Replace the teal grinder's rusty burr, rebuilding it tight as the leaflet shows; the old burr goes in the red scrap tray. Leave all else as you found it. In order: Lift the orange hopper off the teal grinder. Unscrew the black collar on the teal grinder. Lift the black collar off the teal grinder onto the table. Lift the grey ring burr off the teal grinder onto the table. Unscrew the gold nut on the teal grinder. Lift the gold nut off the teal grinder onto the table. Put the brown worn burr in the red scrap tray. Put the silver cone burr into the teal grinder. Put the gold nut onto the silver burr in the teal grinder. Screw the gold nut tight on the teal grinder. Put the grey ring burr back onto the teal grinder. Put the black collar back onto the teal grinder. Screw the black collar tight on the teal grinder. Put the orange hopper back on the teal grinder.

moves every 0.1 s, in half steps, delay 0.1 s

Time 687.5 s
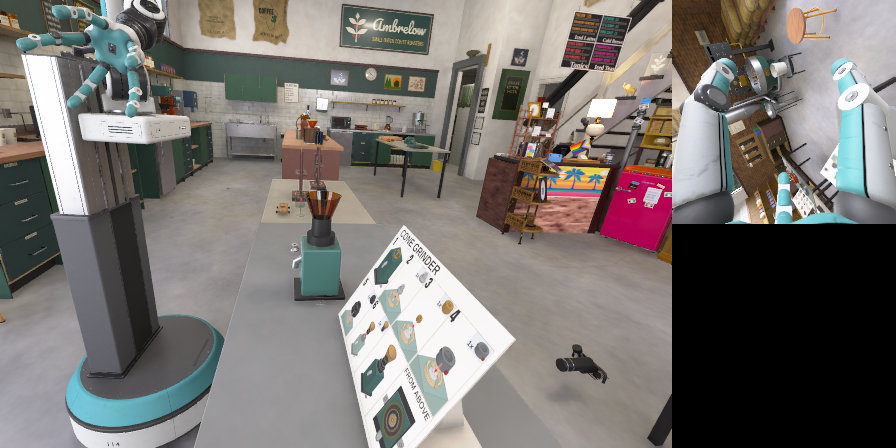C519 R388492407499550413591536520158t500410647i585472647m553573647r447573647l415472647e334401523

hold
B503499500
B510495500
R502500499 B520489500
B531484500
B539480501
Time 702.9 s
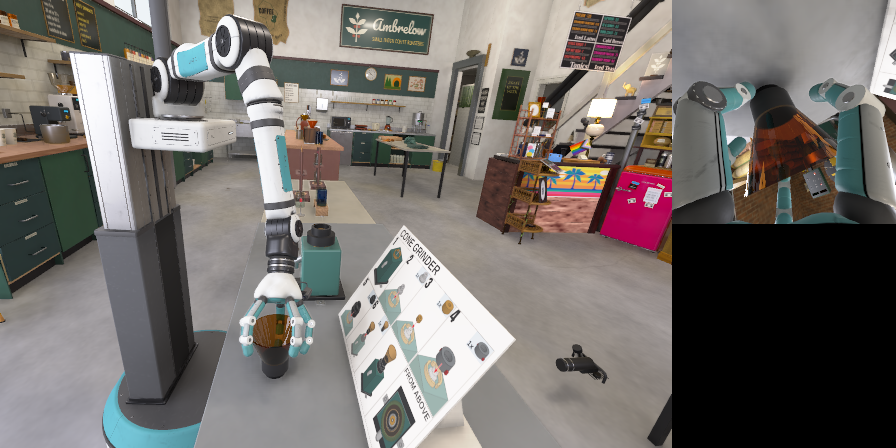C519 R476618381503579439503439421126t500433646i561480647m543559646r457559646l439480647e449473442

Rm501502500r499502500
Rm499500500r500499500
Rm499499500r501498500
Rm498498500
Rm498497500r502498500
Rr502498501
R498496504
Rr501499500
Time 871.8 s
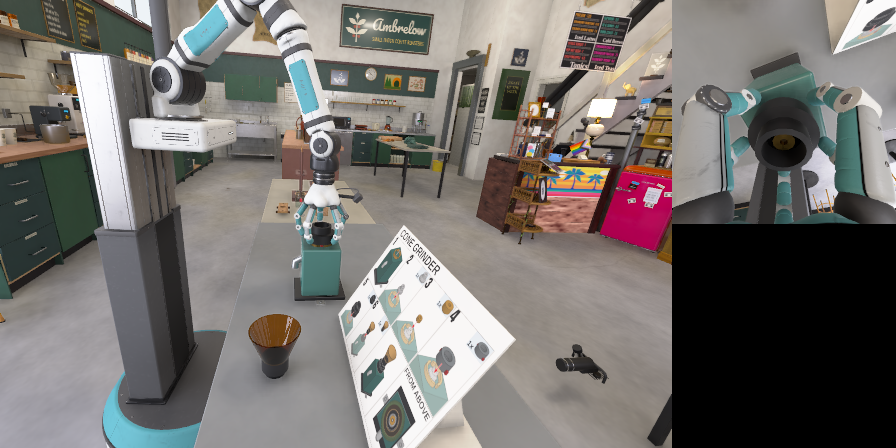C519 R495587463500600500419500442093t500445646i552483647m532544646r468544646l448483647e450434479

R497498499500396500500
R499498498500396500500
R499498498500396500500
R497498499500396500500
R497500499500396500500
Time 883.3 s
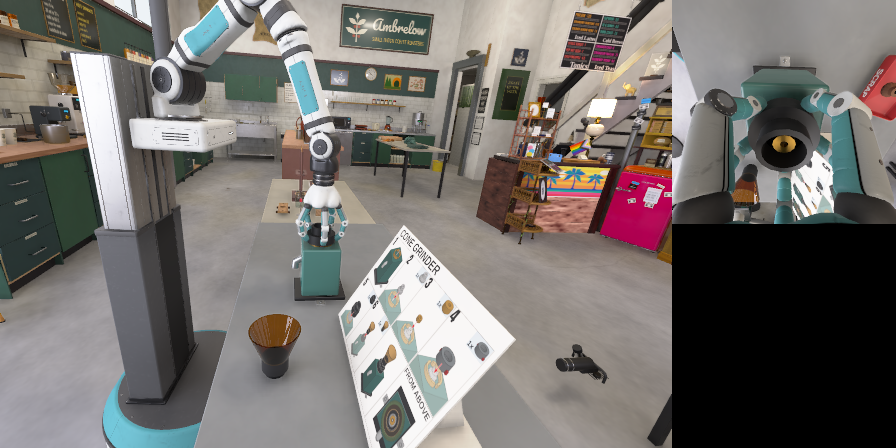C519 R495588463500600500556500417074t500454646i543486646m527536646r474537646l457487646e450435478

R497498499500604500500
R497496499500604500500
R497496499500604500500
R497498499500604500500
R497496499499604498500
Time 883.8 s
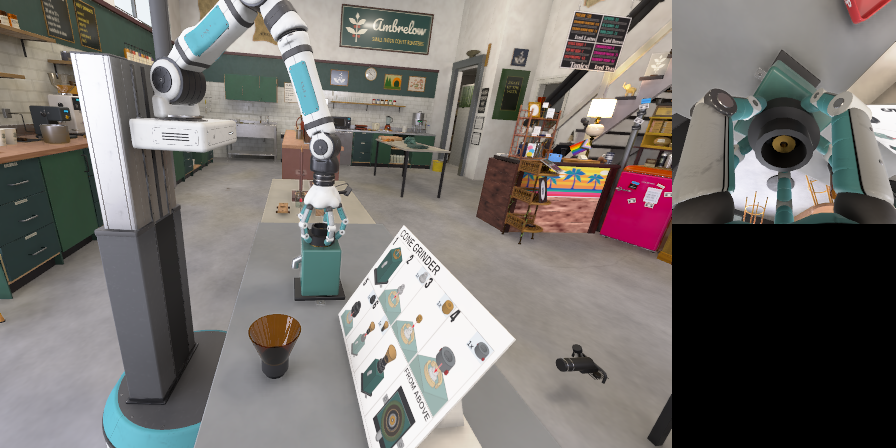C519 R495588463500600500463500407074t500454646i543486646m526536646r474537646l457487646e450435478

R497496499499606498500t500522493i469510487m481474488r518473487l531508488
R497498499500606500500t500511498i484505496m490487496r509486496l516504496
R498496501500604500500t500501500i499500500m500500501r500500501l500500501
R498496501500592500500t500499500i501500500m500501500r500501500l499500500
R498498501500572500500m500501500
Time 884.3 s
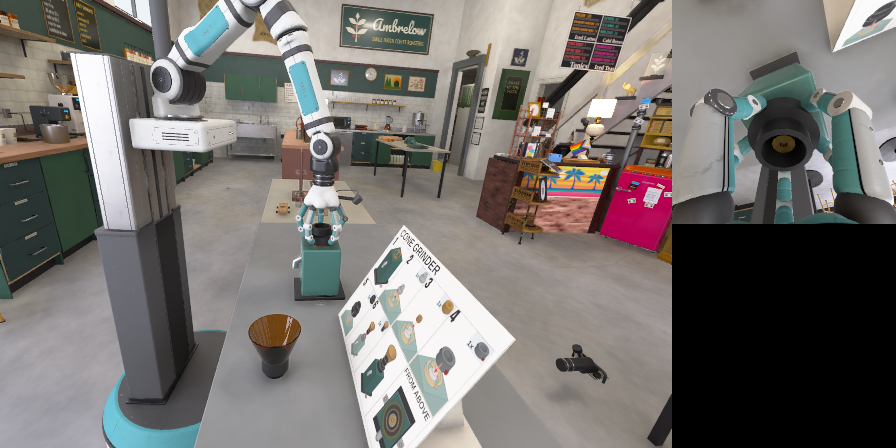C519 R495588463500600500402500479077t500453647i544485647m527537647r473538647l455486647e450435478

R497498499500548500500t500500499m500500499r500500499l500500499
Rt500499500i501500500m500501500r499500500l499500500
Rt500495500i505499500m503505500r496504500l495498500
Rt500492500i509498500m504507500r494507500l492497500
Ri507498500m504505500r495505500l494497500
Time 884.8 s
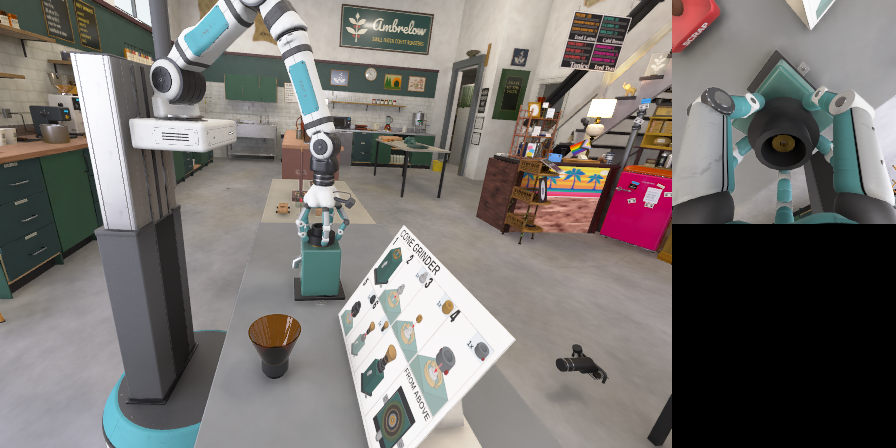C519 R494588463500600500400500508084t500449646i547484647m529540647r471540647l452485647e450435478

Rt500497500i503499500l497498500
R500500500m501501500r499501500
R500500500500482500500t500501500
R497498499500458500500
R497498499499432498500
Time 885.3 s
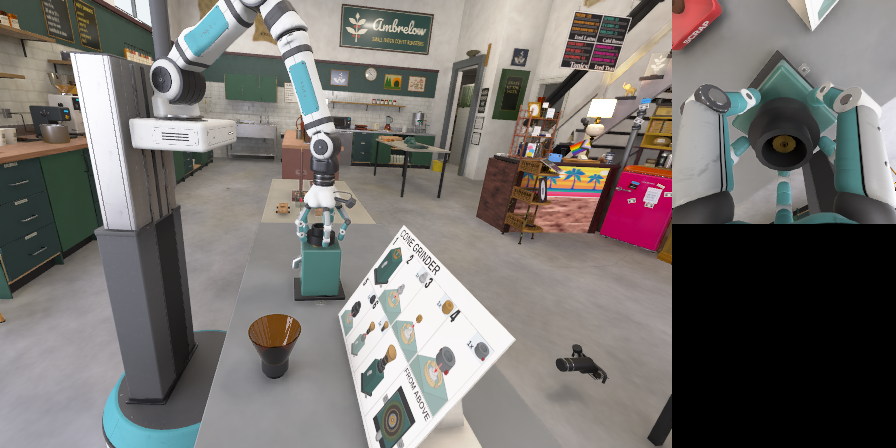C519 R495588463499600500400499498094t500445646i552483647m532544647r468544647l448483646e450435478

R497498499499410498500
R498498501500398500500
R498498501501396502500
R497500499500396500500
R499500498500396500500
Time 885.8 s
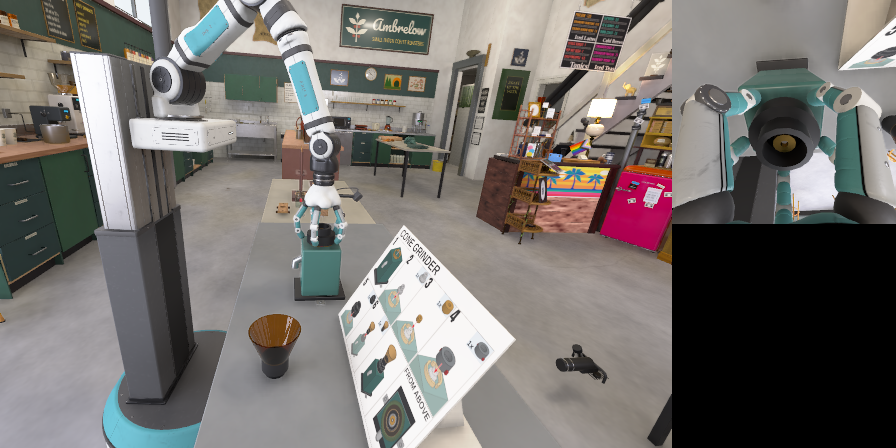C519 R495588463500600500438500422094t500445646i552483647m532544647r468544647l448483646e450435478

R497498499500396500500
R497498499500396500500
R497498499500396500500
R500498500500396500500
R500498500500396500500
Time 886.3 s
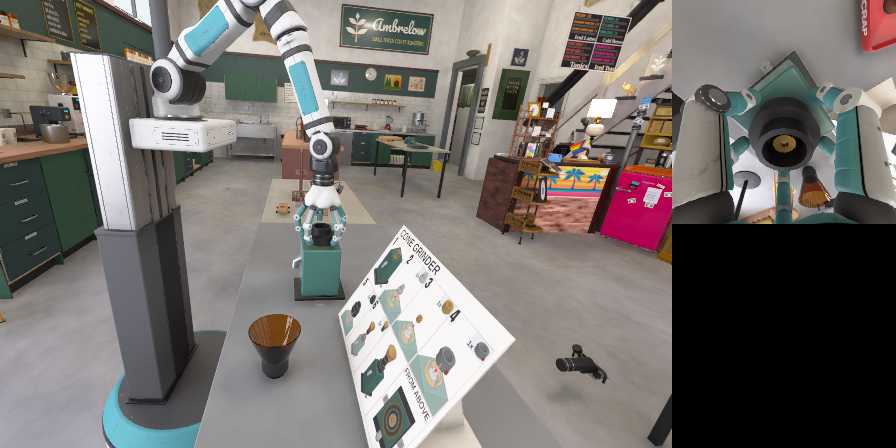C519 R495588463500600500531500405094t500445646i552483647m532544647r468544647l448483646e450435478

R497498499500396500500
R497498499500396500500
R497498499500396500500
R498498501500396500500
R498500501500396500500
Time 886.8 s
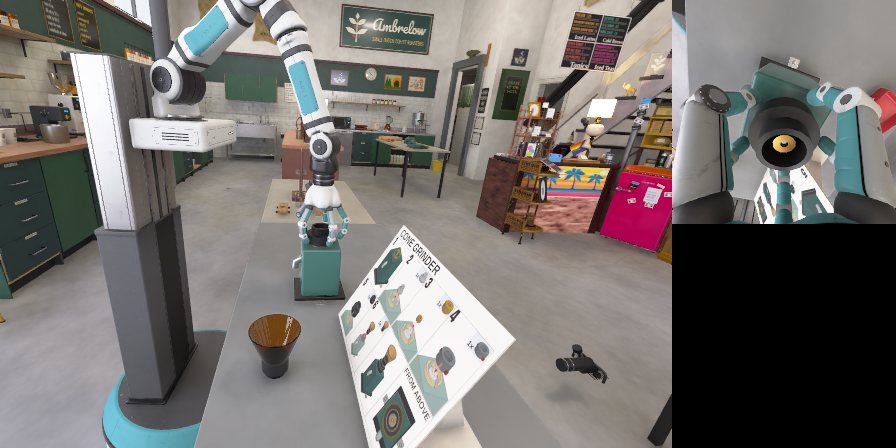C519 R495588463500600500596500474094t500445646i552483647m532544647r468544647l448483646e450435478

R499500498500396500500
R499498498500396500500
R497498499500396500500
R497498499500396500500
R497498499500396500500
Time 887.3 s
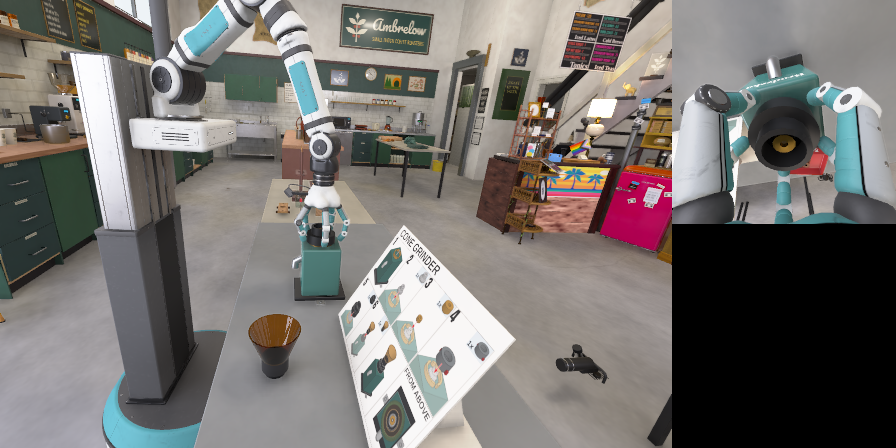C519 R495588463500600500575500566094t500445646i552483647m532544647r468544647l448483646e450435478

R498498501500396500500
R498498501499396498500
R497498499499396498500
R497498499500396500500
R499498498500396500500t500504500i496501500m498497500r502497500l504501500
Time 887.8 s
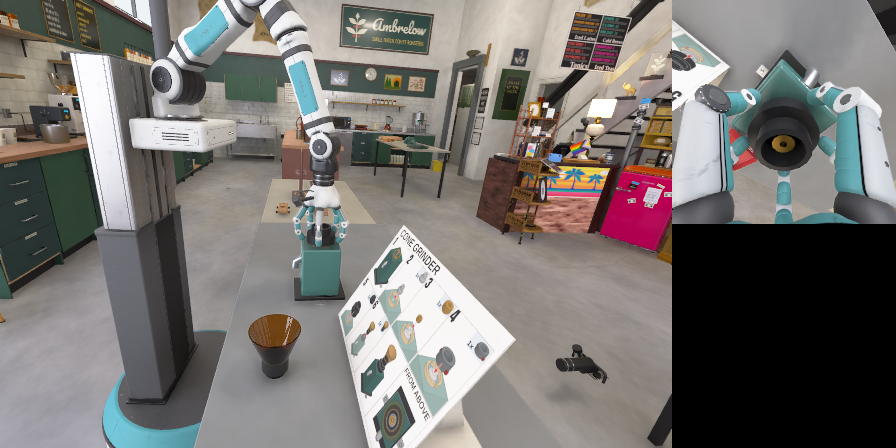C519 R494588463500600500487500599094t500445646i552483647m532544647r468544647l448483646e450435478

R500500500500396500500t500505500i495501500m497496500r503496500l505502500
R498500501500408500500i495502500m497496500
R497498499500428500500t500505500i495502500m497496500r503496500l505502500
R497498499t500504500i495502500m497496500r503496500l505502500
R497498499499514498500t500504500i495502500m497496500r503496500l505501500
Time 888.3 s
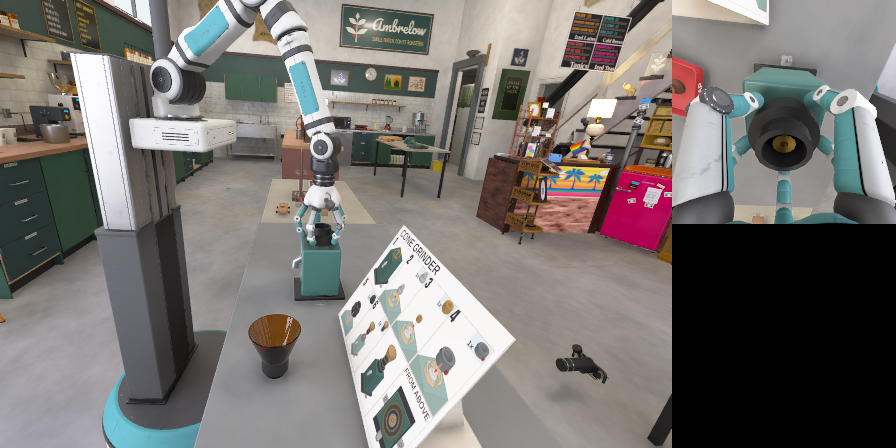C519 R495588463500600500419500559082t500451646i547485647m529540647r471540647l453485647e450435478

R498498501499556498500t500504500i495502500m497496500r503496500l505501500
R498498501500584500500t500501500i498501499m499499499r501499499l502500499
R497498499500598500500t500509498i486505496m491488496r509488496l514505496
R497500499500602500500t500519495i473509490m483478491r516478491l526509491
R497498499500602500500t500525491i466511485m479471486r521471486l534511486
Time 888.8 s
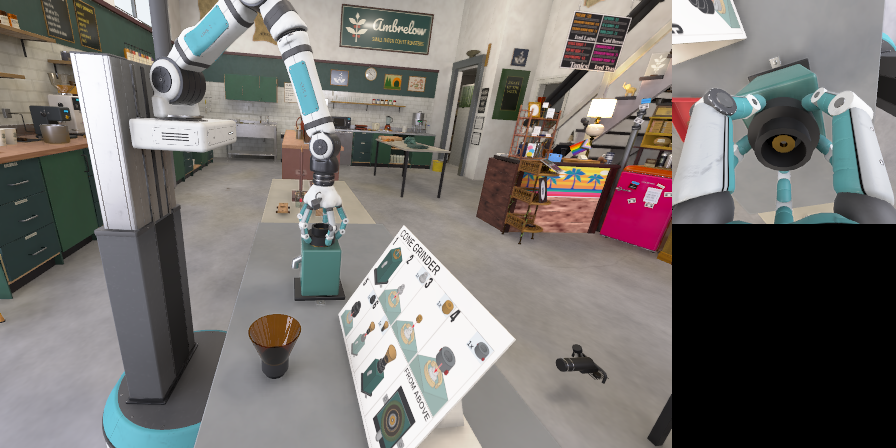C519 R495588463500600500471500596076t500454646i543486646m527537646r473538646l456486646e450435478

R497498499500602500500t500524492i467511486
R498498501500602500500t500523492
R498496501500602500500
R497498499500602500500
R497498499500602500500
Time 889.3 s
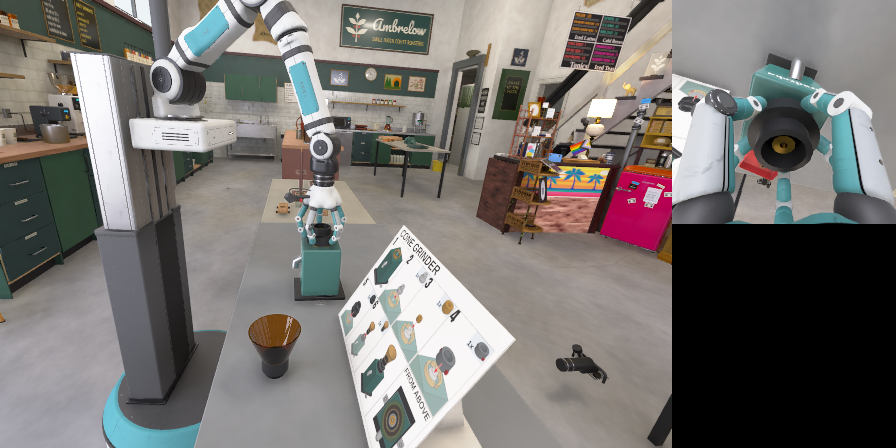C519 R495588463500600500563500578075t500455646i543486646m527536646r473537646l457486646e450435478

R497496499500604500500
R497496499500604500500
R497498499500602500500
R497496499500602500500m478473487
R497496499500602500500
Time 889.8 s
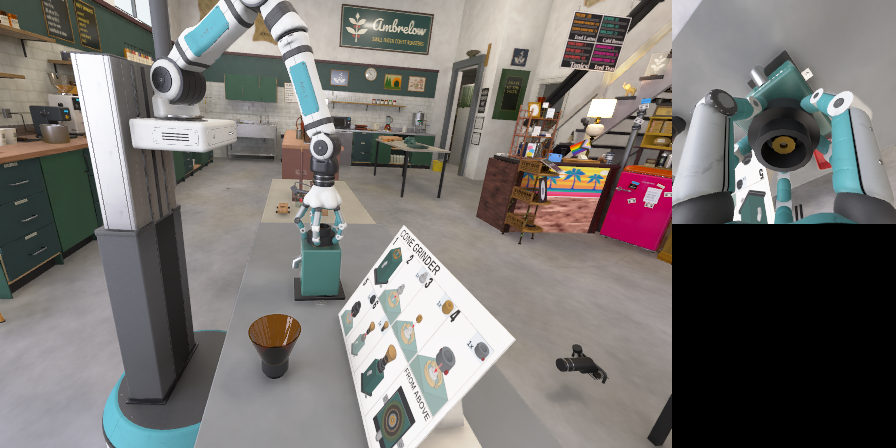C519 R495588463500600500600500492075t500455646i543486646m527536646r473537646l457487646e450435478

R497498499499602498500
R497496499499602498500
R497496499500602500500
R497496499500602500500
R497496499500602500500
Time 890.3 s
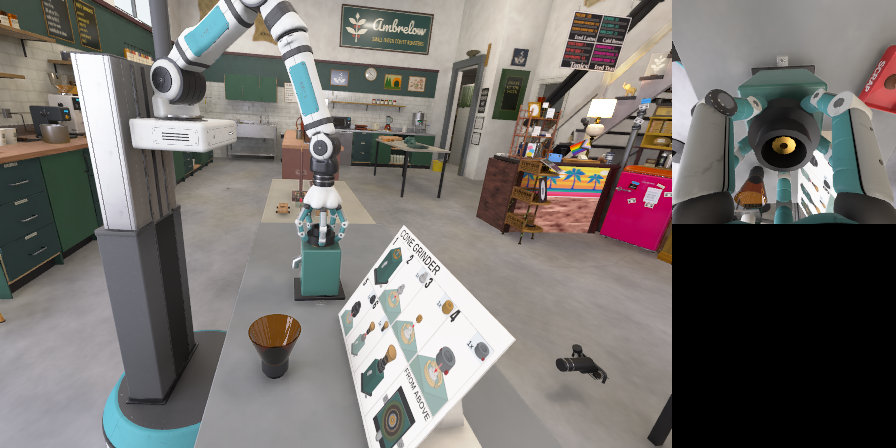C519 R495588463500600500551500414075t500455646i543486646m527536646r473537646l457486646e450435478

R497496499500602500500
R497496499500592500500
R497496499500572500500
R497496499500546500500
R497496499500520500500
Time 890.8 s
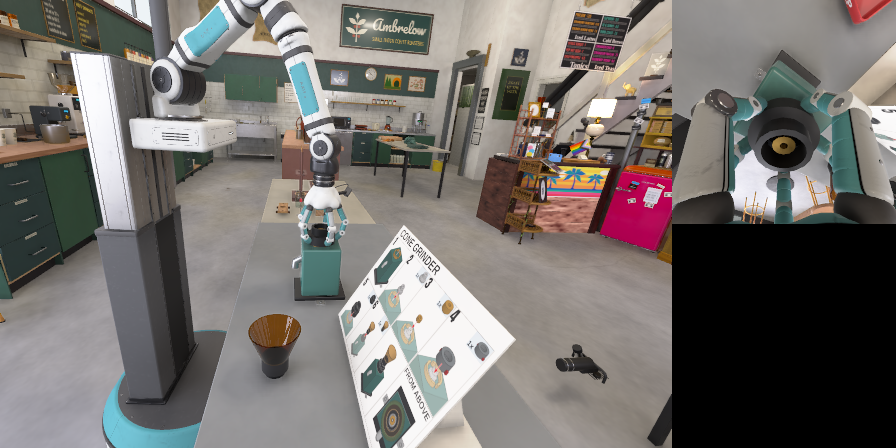C519 R495588463500600500472500404075t500455646i543486646m527536646r473537646l457486646e450435478

hold
hold
R497496499500520500500t500527490i463513483m475469483r524468483l538511483
R497496499500542500500t500530487i459514479m473466478r526465479l542513479
R497496499500550500500t500531487i458514478m472465478l542513478
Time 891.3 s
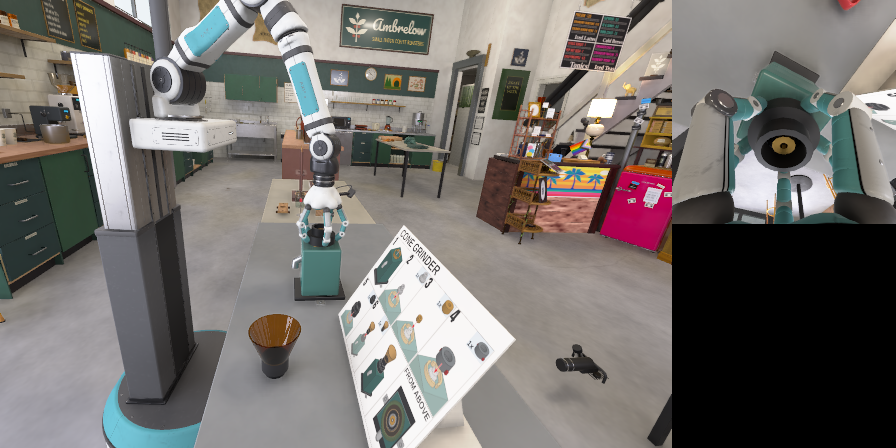C519 R495588463500600500458500409074t500455646i543486646m527536646r473537646l457486646e450435478

R497496499500550500500r526464478
R497496499500550500500i458515478
R497496499500552500500
R497496499500552500500i458517478m469467478r524463479l542510479
R499496498500554500500
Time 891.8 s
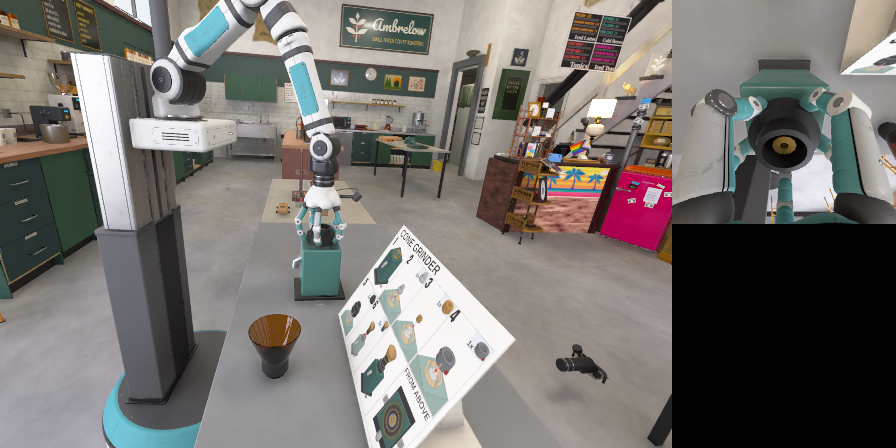C519 R495588463500600500422500437074t500455646i542484646m529535646r476538646l457488646e450435478

R497496499500554500500
R497496499500554500500
R497496499500554500500i459519478m467468478r522462479l542508479
R499496498500554500500
R498498497500544500500i459522478m464470478r518460479l542505479
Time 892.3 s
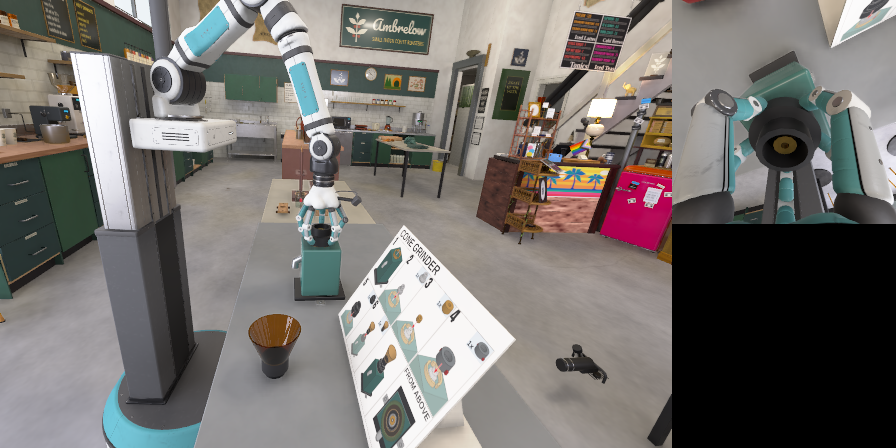C519 R495588464500600500403500477074t500455646i542482646m532534646r478539646l458490646e450435478

R497498499500490500500i460524478m462472478l543502479
Ri461526477m460473477r515458479l544499479
Ri460523477l544503479
Ri461521478m467469478r522461479l545506479
hold
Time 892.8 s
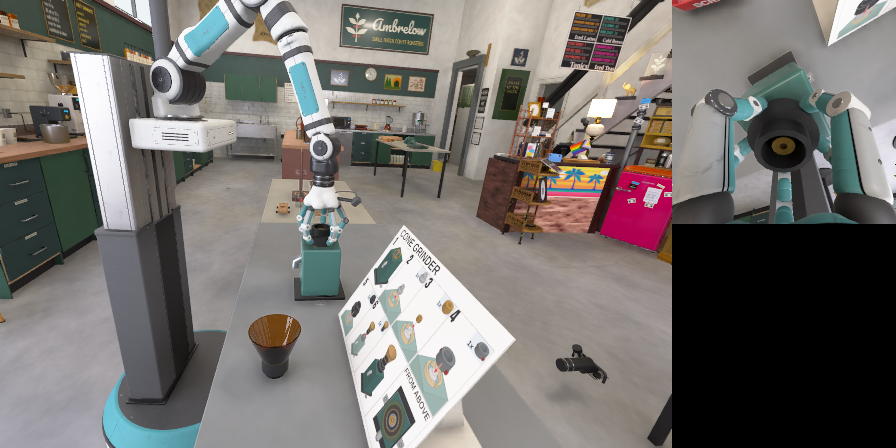C519 R495588463500600500403500474074t500455646i542485646m527536646r474537646l456487646e450435478

Rt500522492i470515487m476476487r517471488l534506487
R497498502500508500500t500507498i491505498m492493498r505491498l511501498
Rt500499500i500500501m499500500r500499500l500500501
R497498502500508500500i500501500m499501500r499500500l500499500
Ri500501500m499501500l500499500
Rt500500499i500501500r499500500
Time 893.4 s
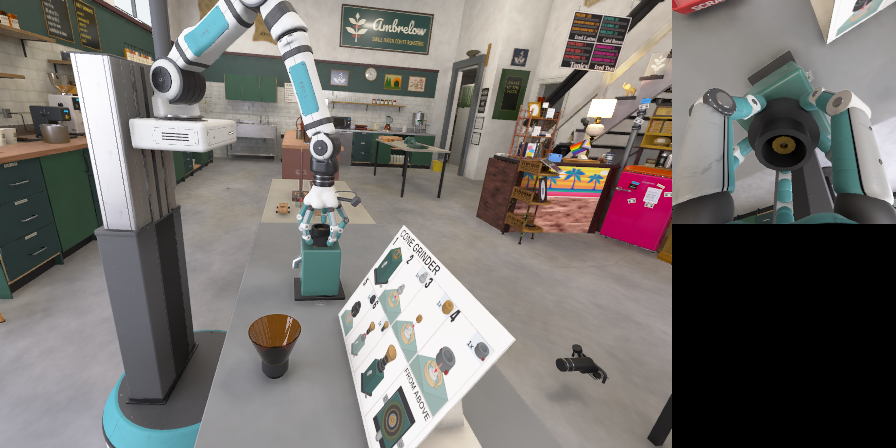C519 R495588463500600500402500478079t500453646i544483647m530537647r473539647l454488647e450435478

Rt500497500i502501500m500503500r498502500l498498500
Rt500492500i508500499m502507500r495505500l493496500
Rt500491501i510500499m503509500r495505500
Rt500495501m502506500
R500496500i503500500m501502500
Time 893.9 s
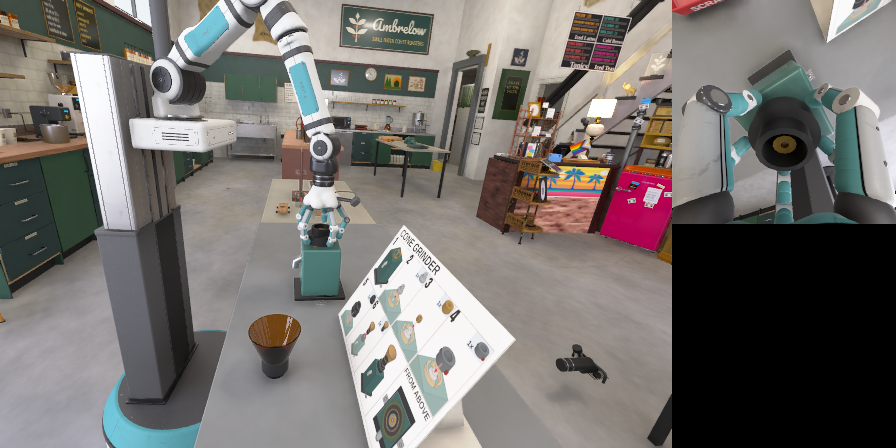C519 R494588463500600500402500479094t500445646i553483646m532545647r468544647l448484647e450435478

R500490500
R497480499
R497466499i499500500
R499454498
R496448498
